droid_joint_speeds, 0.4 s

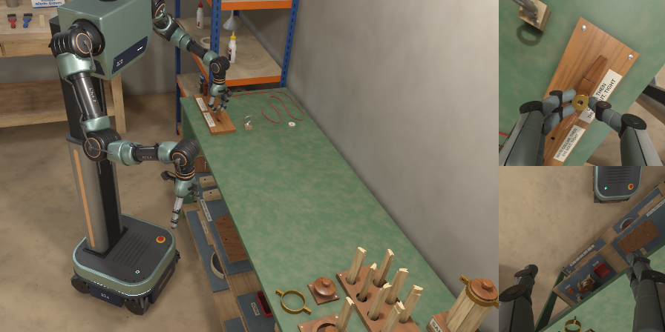R joints 25 20 86 20 -111 -91, 529 -364 190, 0 0 -100, 0 100 0, 126, tips 0 -75 146, 12 74 147, -12 74 147. L joints -25 50 108 45 -77 79, 310 429 74, 0 0 -100, -42 -91 0, 16, tips 0 16 145, 12 -17 147, -12 -16 146. Torso joints 931. Base. Camera 1008 -1326 1246, -22 75 -62, 93 34 9

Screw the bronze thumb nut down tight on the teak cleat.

[0.00, 0.00, 0.00, 0.00, 0.00, 0.00, 0.00, 0.000, 0.000, 0.000, 0.000, 0.000, 0.000, 0.000, 0.000, 0.000, -0.03, 0.04, 0.01, 0.02, 0.04, -2.09, 0.99, 0.000, 0.003, 0.002, 0.000, -0.003, 0.003, 0.000, -0.003, 0.001, 0.000, 0.000, 0.000, 0.000]
